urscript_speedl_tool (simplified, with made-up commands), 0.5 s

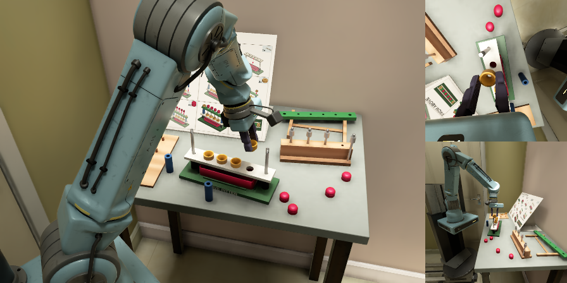R 67 588 732, 24 96 -11, -43 0 -90, 27. Base. Camera 736, -2 62 79, 100 3 0

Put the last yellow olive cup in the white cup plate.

speedl(in_tool([-0.026, -0.001, 0.087, 0.00, 0.00, 0.00]), a=5)
rq_move(171)
set_base([0.000, 0.000, 0.000])
